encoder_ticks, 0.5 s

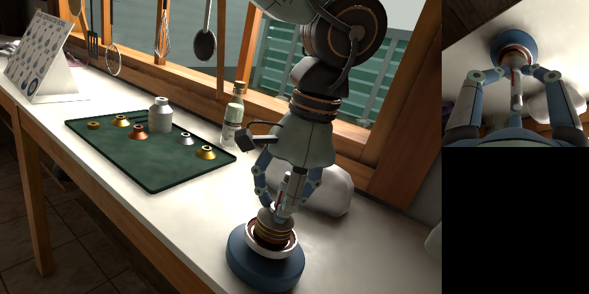R joints 16 34 75 5 64 -83, 555 -154 111, 0 4 -100, 43 90 3, 24, tips 0 -20 147, 17 10 147, -17 10 146. Torso joints 280. Base. Camera 326 -442 351, 34 84 -41, 94 -30 16
2234,2434,2903,2101,2778,1103,24,0,-20,147,17,10,147,-17,10,146,280,0,0,2048

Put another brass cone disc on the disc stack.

2234,2433,2903,2101,2779,1103,37,0,-27,147,24,14,147,-24,14,146,280,0,0,2048
